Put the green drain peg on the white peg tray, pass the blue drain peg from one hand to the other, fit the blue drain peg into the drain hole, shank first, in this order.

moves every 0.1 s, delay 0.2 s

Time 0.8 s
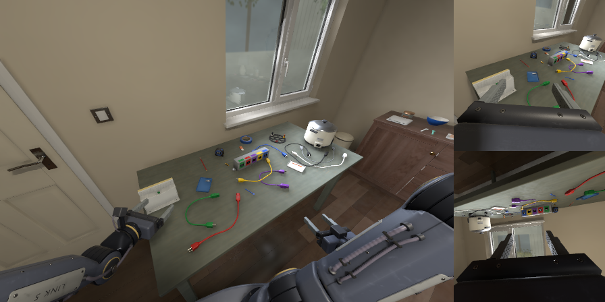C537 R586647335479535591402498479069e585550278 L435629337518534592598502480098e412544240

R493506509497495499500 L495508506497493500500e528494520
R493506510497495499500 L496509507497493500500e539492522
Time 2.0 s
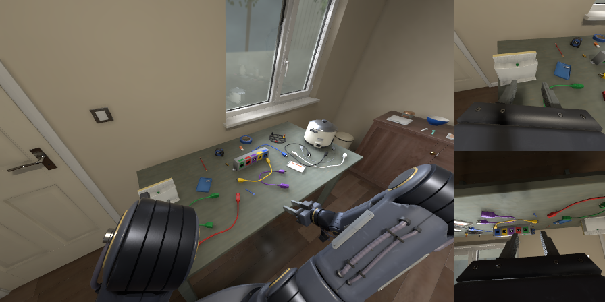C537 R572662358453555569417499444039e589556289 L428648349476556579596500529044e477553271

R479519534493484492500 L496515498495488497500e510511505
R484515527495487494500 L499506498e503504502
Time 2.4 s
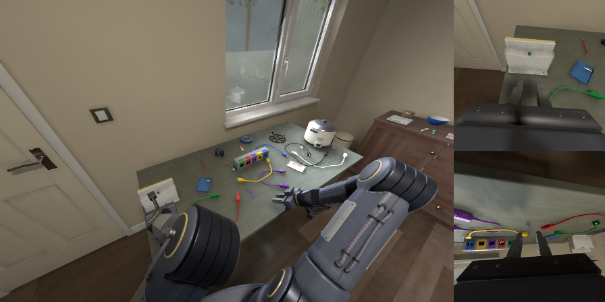C537 R562672375445569548435500424028e589564304 L426657349461564566586500551026e491564274

hold
R500499498500500500500
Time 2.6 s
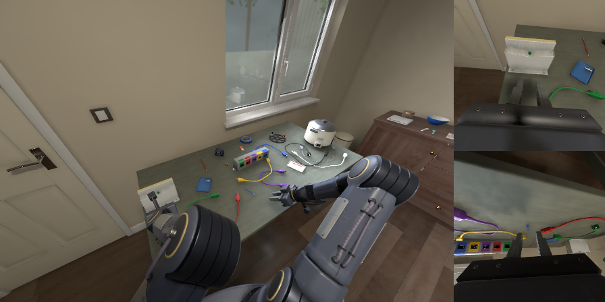C537 R560674378444571544438500421028e587566309 L426657349461564566586500551026e491564274

L499500499
R499499499
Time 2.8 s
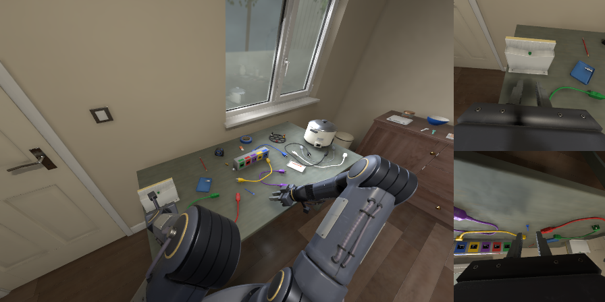C537 R560674378445571544438500421028e587567309 L426657349460564566586500551026e491564274

R495500504 L496501505
R488503509 L491503513e494506514
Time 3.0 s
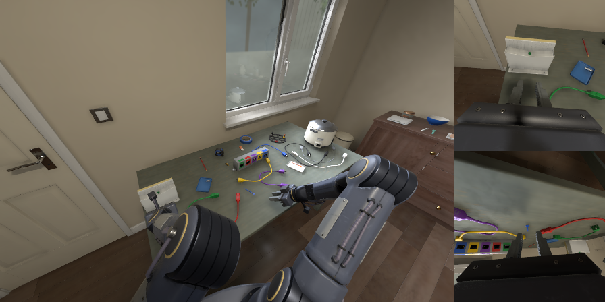C537 R560674378444571543438500421028e587567309 L426657349460564566586500551026e491564274

R481507516500501500500 L485506521e491511522
R477509520 L482507527e488514526
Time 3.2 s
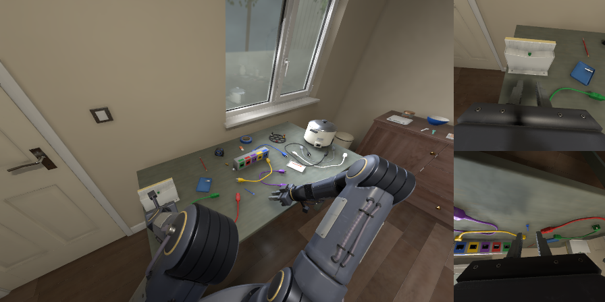C537 R559674379444571544438500421028e587567310 L425657351460564566586500551026e490564275

R474509522500501500500 L480508530500499500500e486515527
R473509523 L480508530e484516526
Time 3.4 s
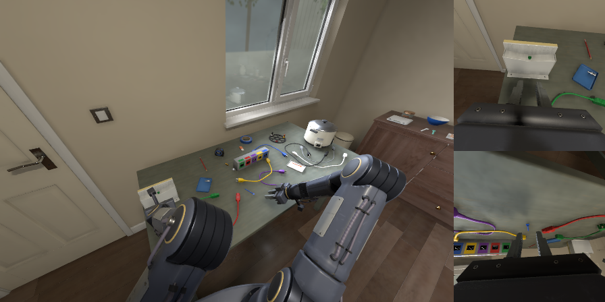C537 R554677383445571544438500422028e586569313 L421659357460564566586500551026e488567280

R474510522501502500500 L480508529e480513524
R474510522 L480507529e475511523
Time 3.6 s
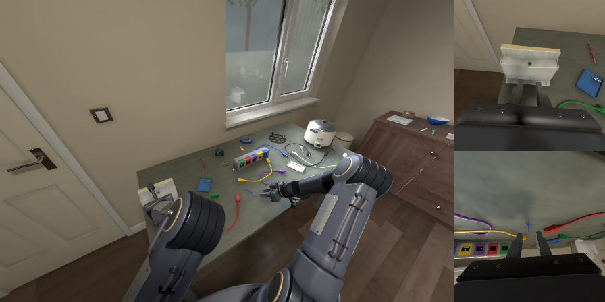C537 R548679388445571544437499422028e585572317 L417661364460564565585501552026e485570286

R478508519 L482506526e475508519
R481506515500501499500 L486505521500500499500e478506515
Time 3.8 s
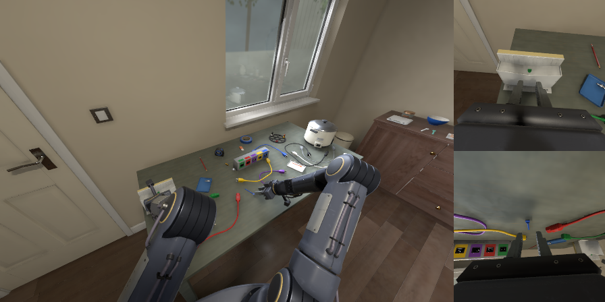C537 R543682393445571545436500423028e583575321 L412663370460564565585501552026e481573291

R489503508 L492502512e487504508
R496500503 Le495502503
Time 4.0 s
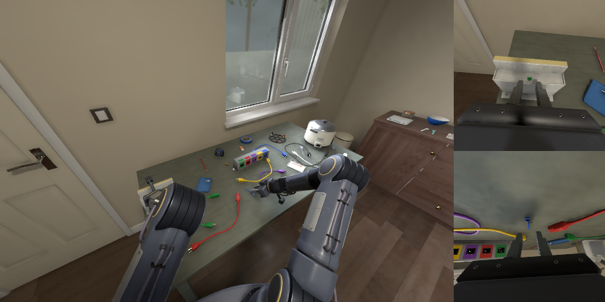C537 R538684398446571545436500423028e581578325 L409665376460565565585501552026e475575295

hold
hold
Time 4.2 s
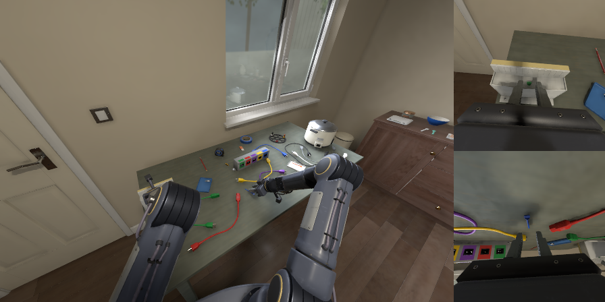C537 R536684399446571545435500424028e580579327 L408665378460565565585500552026e472575297

hold
hold
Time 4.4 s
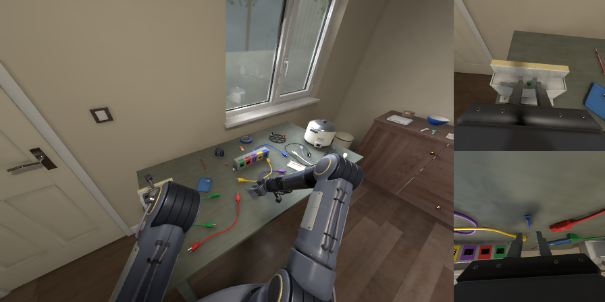C537 R536684400446571546435500424028e579579327 L408665378460565565585500552026e472575297

R499499498 L499499499
R499498498 L499499498
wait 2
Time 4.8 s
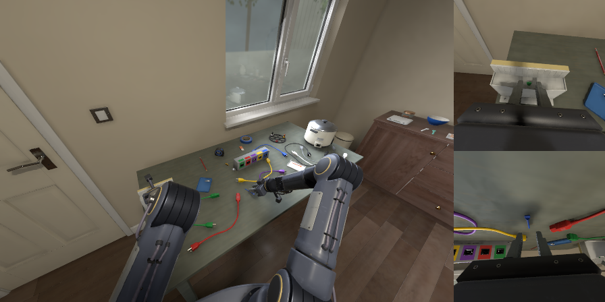C537 R536684399446571546435500424028e579579327 L408665378460565565585500552026e472575297

R497502500 L498502500
R494506503 L497504502
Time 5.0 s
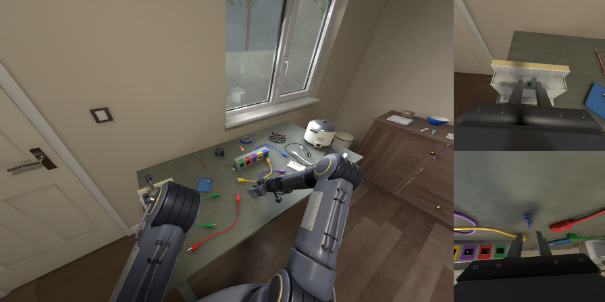C537 R536684399446571546435500424028e579579327 L407665378460565565585500552026e472575297

R491510506 L496506505501499500500
R491512507 L496507505
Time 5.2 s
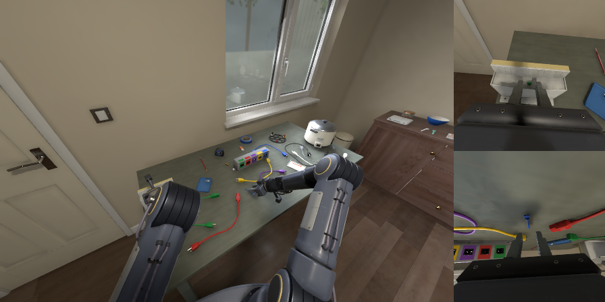C537 R536684400446571546435500424028e579580327 L407665378460565565585500552026e472576298

R493512505 L496508505
R495511503 L496507506
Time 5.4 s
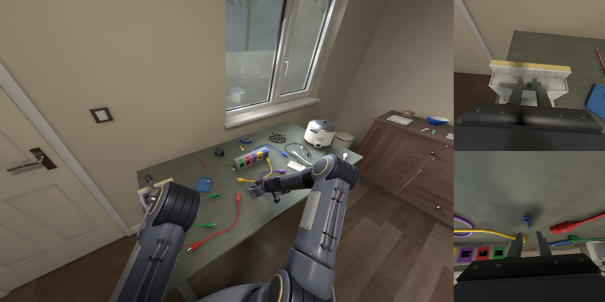C537 R534687401446571546435500424028e579582329 L407667380460564565585500553026e472578299

R497509501 L496507504
R499506500 L497505503
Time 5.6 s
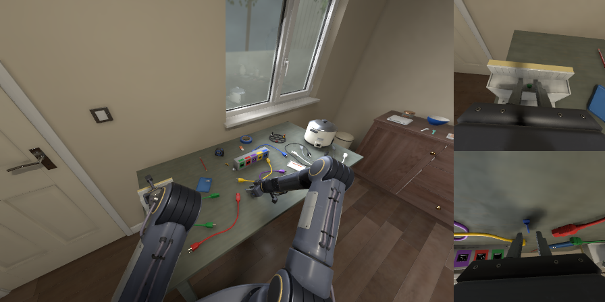C537 R532690402446571545435500424028e578585331 L406668381460564565585500553026e471580300

R500502500 L498502501
hold
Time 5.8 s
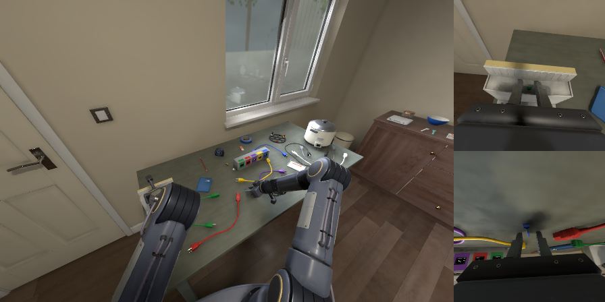C537 R532692403446571545435500424028e578587332 L405670382460564565585500553026e470581301

hold
R500501499500500500472 L499500499500500500474
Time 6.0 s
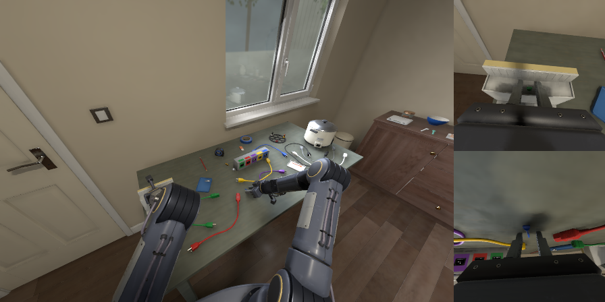C537 R532693403446571545435500424028e578588332 L405671383460564565585500553026e470582302

hold
hold
hold
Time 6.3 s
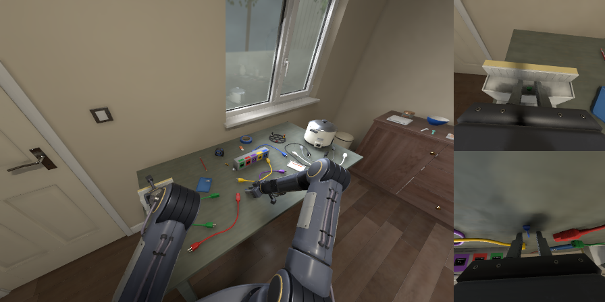C537 R532692403446571545436500424028e579588333 L405671383460564565585500553026e470582302

hold
hold
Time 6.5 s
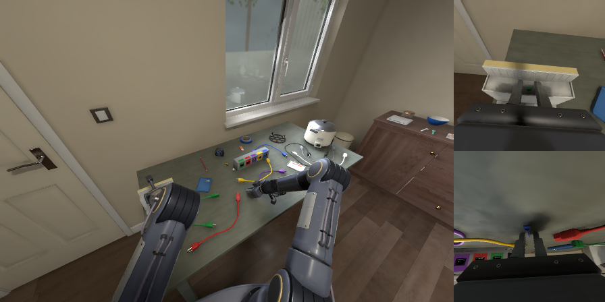C537 R532692403446571545436500424009e579588332 L405671383460564565585500553026e470582302

hold
hold
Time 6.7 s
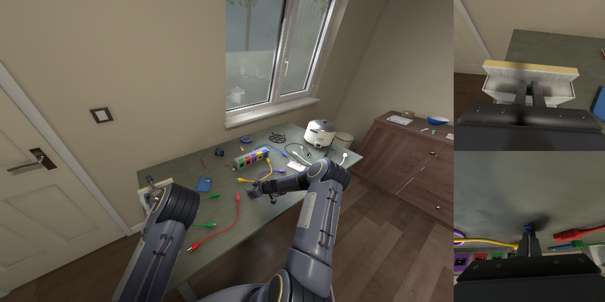C537 R532692403446571545436500424004e579588332 L405671383460564565585500553011e470582302

R499492499 L500496499
R499482499 L500491499
R499470499501500500500 L500482499
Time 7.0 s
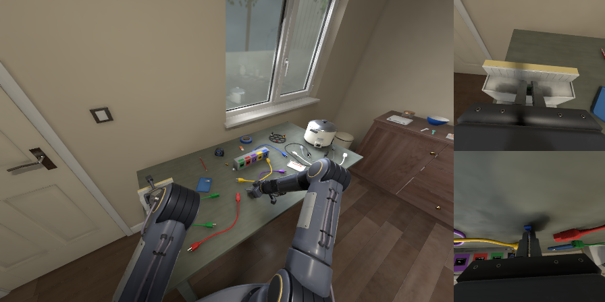C537 R532692403446571546436500424004e579588332 L405671383460564565585500553011e470582302

R500465497502498499500 L500474499
R503465495506490494500 L499469498
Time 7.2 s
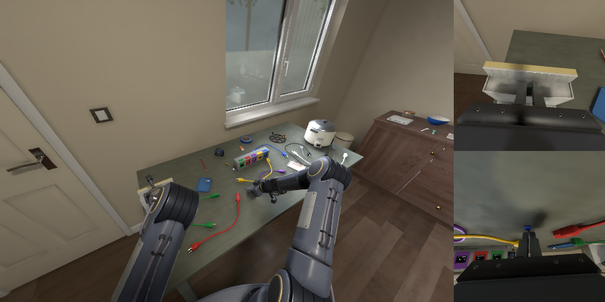C537 R532689403446571545435500424004e578584331 L405669383460564565585500553011e469581301

R505469493511482490500 L500467497
R507477492515477488500 L506469489
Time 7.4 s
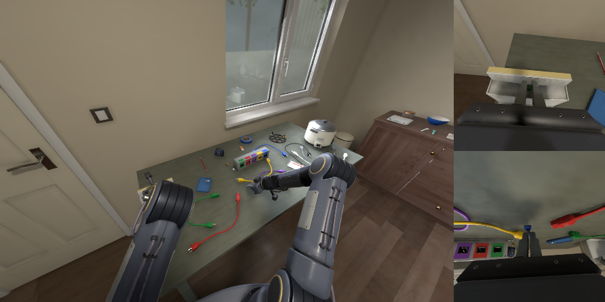C537 R532682403446571546436501423004e576578328 L405664383460564565585500553011e467575299

R508485491516475488500 L513475479499501501500
R509488491517475488500 L524484477495506507500
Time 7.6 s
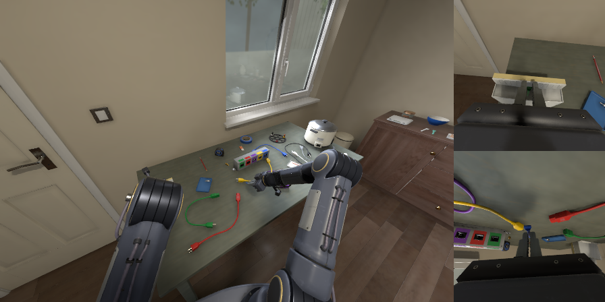C537 R533675402445571544448513416004e576573325 L405656383460564565585500553011e462568295

R508488491517475488500 L532495480490512512500
R508488490517474487500 L535503488487517516500
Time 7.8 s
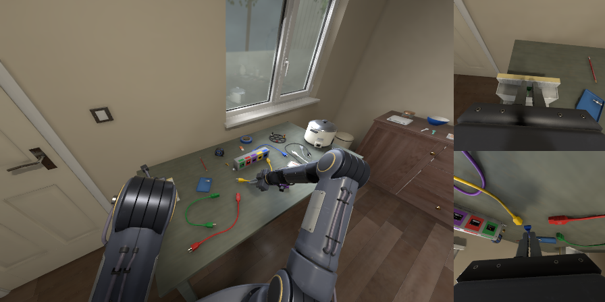C537 R535671400444571543466527410004e577571323 L408651379460564565585500552011e464562289

R508488490517474488500 L533507496485519518500
R508489491518475488500 L533509499484520519500e500498498
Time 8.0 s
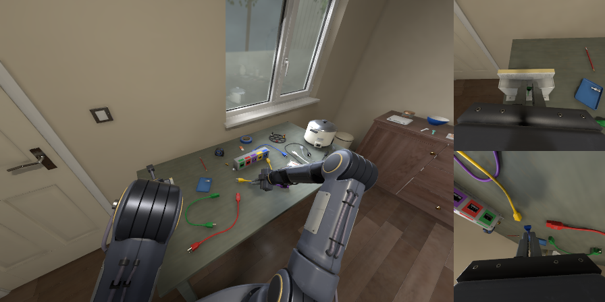C537 R537669398442570541487542410004e579571320 L415649374460565564589512544011e468560285

R508489491518475489500 L533508499485521518500
R508488490518474489500 L534508498485522518500
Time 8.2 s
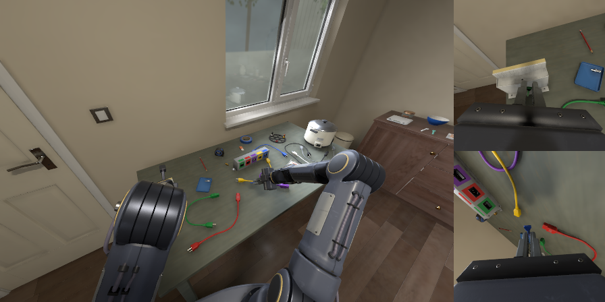C537 R539666396441571539509554416004e581569318 L423651374460567562592529528011e469559284

R508487490518474489500 L533507499485522517500
R508488490519474489500 L534508499484522517500
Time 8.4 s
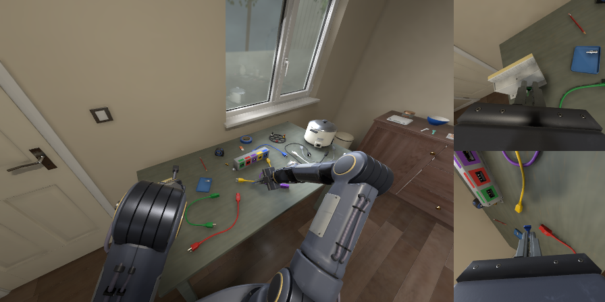C537 R541664394440571537530563428004e583569316 L430653374460569561589544509011e470559283

R508488491519474490500 L534508499484522517500
R509488491519474490500 L535508499485523517500
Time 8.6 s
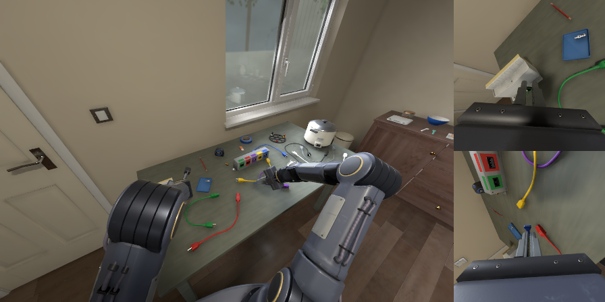C537 R543662392439571535548569445004e585568313 L438655374460570559582556489011e468558283

R509488490519475490500e511500489 L534508499485523517500
R508488490519475491500 L533507499485523516500
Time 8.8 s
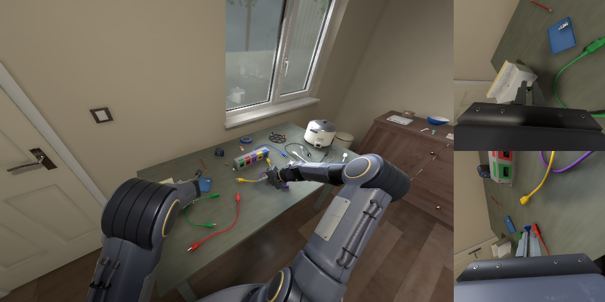C537 R545659391437571533562571466004e587567311 L445657374461572557571563468011e466559285

R508488490520474491500 L534508499484524516500
R508488491520474491500 L533508499485524516500e505511509
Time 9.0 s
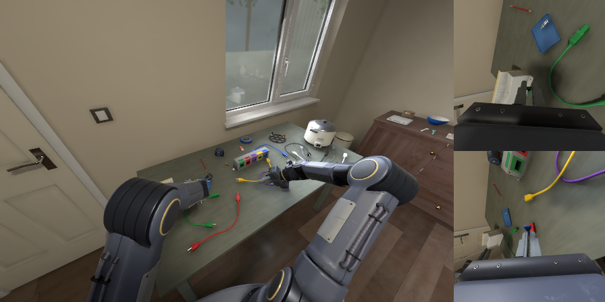C537 R547657389437571531572569489004e589567308 L453659374461574555555567450011e466560286

R508489491519475491500 L533507499486524515500e507512508
R508488490519474492500 L535508498485524515500e506513510
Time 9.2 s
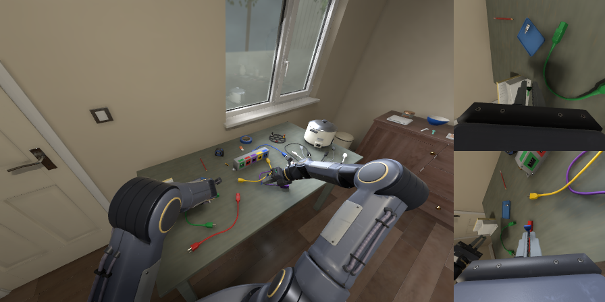C537 R549655387435570529576563515004e591567306 L461661374462576553535565433011e465562288

R508488490520474492500 L534508498485524515500e506514511
R508489490520475493500 L533507499486525514500e507515510
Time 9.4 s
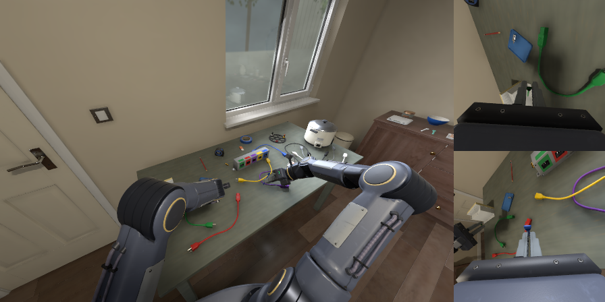C537 R551652385435571527575554538004e592567304 L468662374462577552515560421011e467564290

R508489490520475493500 L533507499486525513500
R508488490520475493500 L534508499486525513500
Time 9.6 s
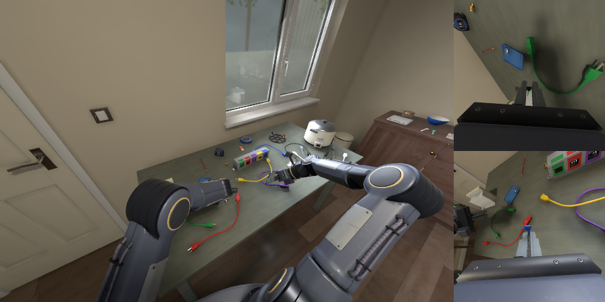C537 R553650383434571525568542560004e594567302 L476664374463578549493551414011e468567292

R508488491519475494500 L533508499486525514500
R507490492517479495500 L533507499486526514500
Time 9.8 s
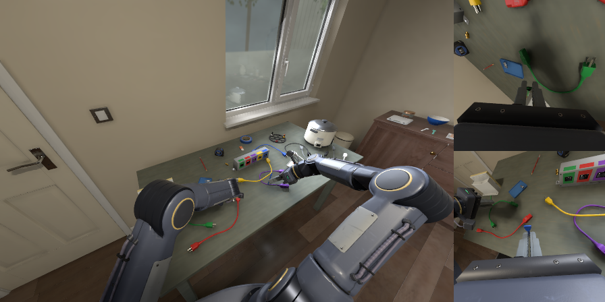C537 R555647381433571523556528578004e595567299 L483666374464580548471539413011e469570294

R505493493513484496500 L533507499486526512500
R502495495507491498500 L528506499489522510500
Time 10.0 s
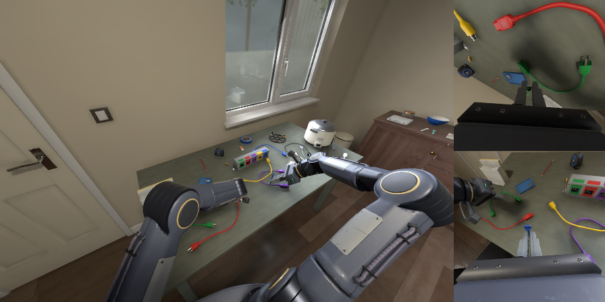C537 R557645379432571520541513590004e596567298 L491668374464581546451526416011e472575297

L521504499492516508500
L512502499495509504500
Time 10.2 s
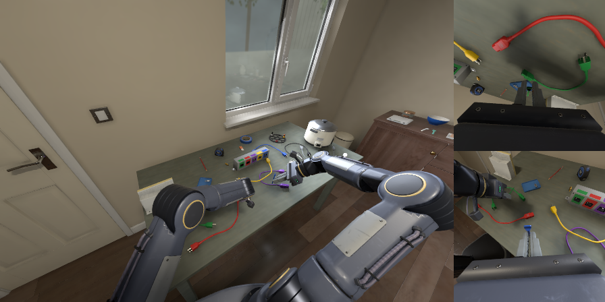C537 R558643378432571519529502596004e597567296 L498669374465583544434511426011e474579299

R499499499500500500500
L499499499500501500500
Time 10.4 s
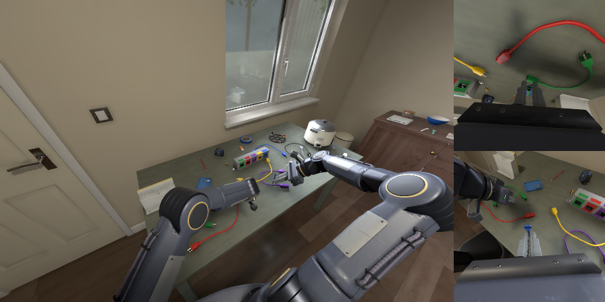C537 R558643378432570519527500596004e597567296 L503670374465584543424502435011e476583300

hold
hold
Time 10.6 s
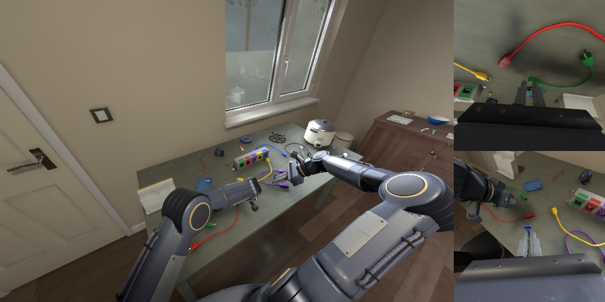C537 R558643378432570519527501596004e597567296 L504671374466584542423500437011e476583300

B501496500
B502490500
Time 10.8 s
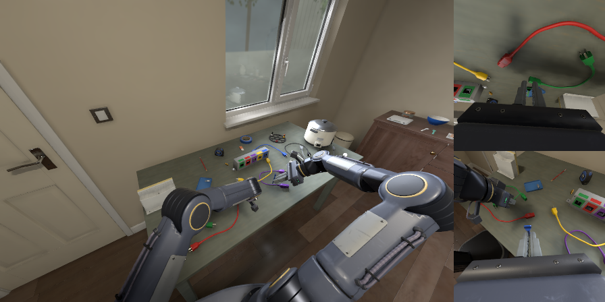C537 R558643378432570518527500596004e597567296 L504671374466584542422500437011e476583300

B503482500
B505475500
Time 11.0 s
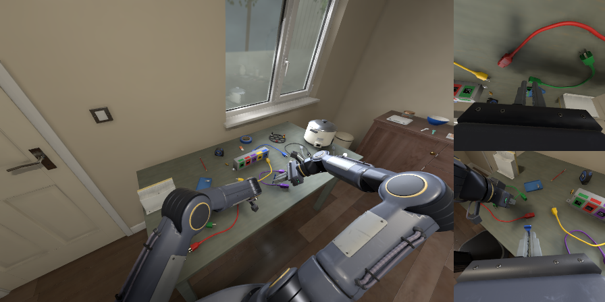C537 R558643378432571519527500596004e598567296 L505671374466584542422500437011e477583300

B507468500
B508461500
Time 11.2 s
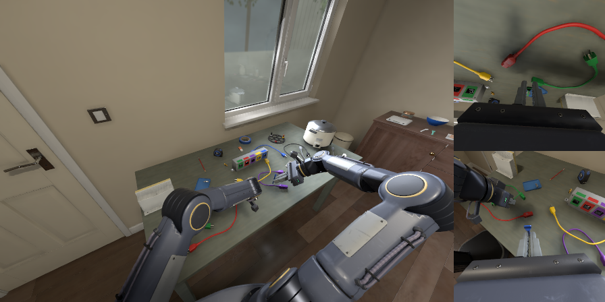C537 R559643378432571519527500596004e598567296 L505671374466584542422500437011e477583300

B508456499
B509451499
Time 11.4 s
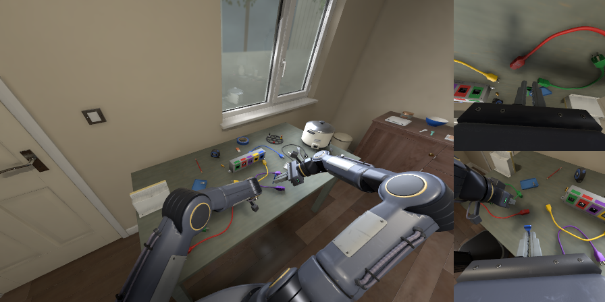C537 R559643378432571519527500596004e598567297 L505671374466584542422500437011e477584300

L499499498 B511445500
B512440500
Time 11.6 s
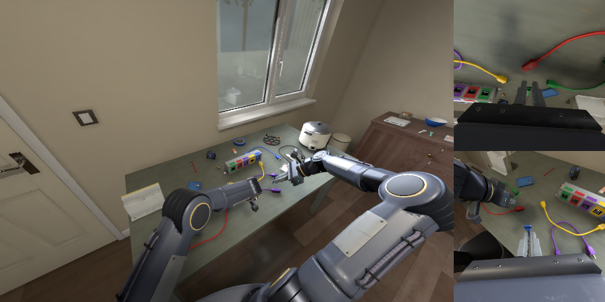C537 R558643378432570518527501596004e598567296 L505671374466584542422500437011e476583300

B512437499
B513435499
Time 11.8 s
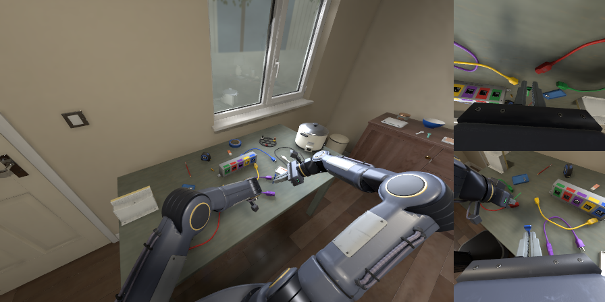C537 R559643378432571519527500596004e598567297 L505671374466584542422500437011e477583301

B514431500
B513431500
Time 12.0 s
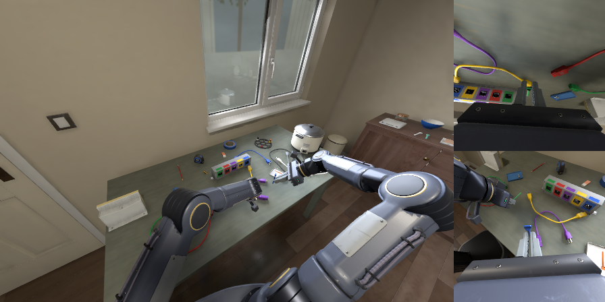C537 R558643378431570518527501596004e597567296 L504671374466584542422500437011e476583300

B513432499
B513431499
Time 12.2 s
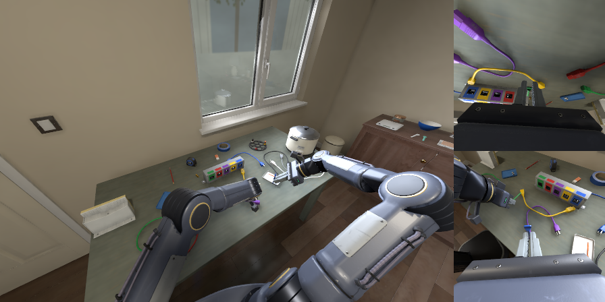C537 R558643378432571519527500596004e598567296 L505671374466584542422500437011e476583300

B513433500
B513433500
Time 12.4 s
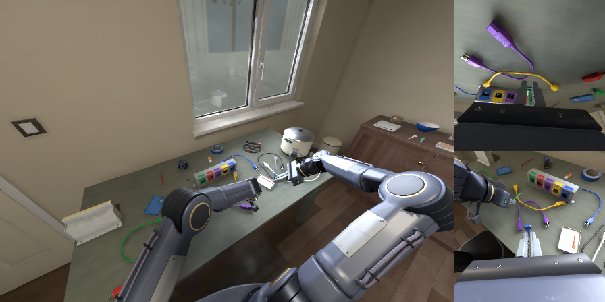C537 R558643378432570519527500596004e597567296 L504671374466584542422500437011e476583300

B513438499
B512440499
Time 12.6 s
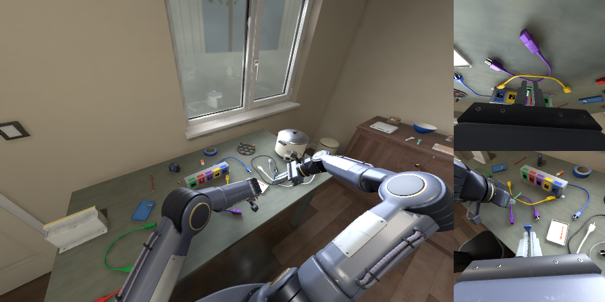C537 R558643378432570519527500596004e597567296 L504671374466584542422500437011e476583300

B511444500
B510449500
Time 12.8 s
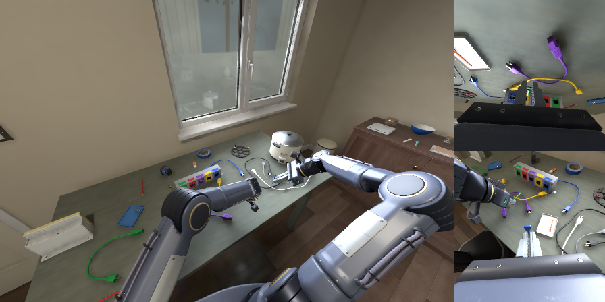C537 R558643378431570518527501596004e597567296 L504671374466584542422500437011e476583300

B509454500
B507461499
